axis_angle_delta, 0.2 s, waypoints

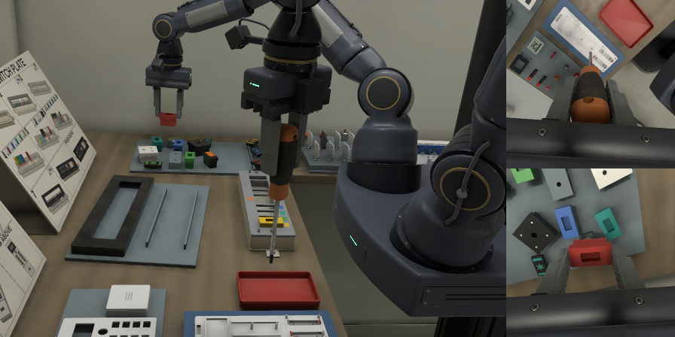R 538 -490 112, 0 -1 -100, 98 -19 0, 45. L 364 251 281, 0 0 -100, -79 -61 1, 33. Base. Camera 481 869 529, -12 -91 -38, -99 10 7

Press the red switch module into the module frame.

right position: -2.9 4.3 0.1; rotation: 0.32 0.11 0.94 1.6; gripper: 3.6
left position: 0.0 0.0 0.0; rotation: -0.30 -0.95 0.12 0.1; gripper: 0.0
base: 0.0 0.0 0.0
